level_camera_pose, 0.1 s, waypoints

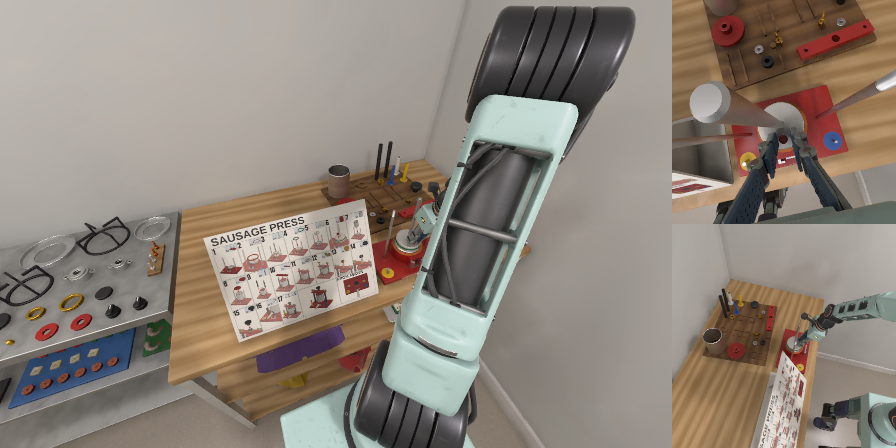R 250 593 537, -12 94 32, 93 0 36, 22. Base. Camera 709, 0 70 71, 100 0 0
R563648384488594532593500536022 B500500500

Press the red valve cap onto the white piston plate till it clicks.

R562648384487594532593500536023
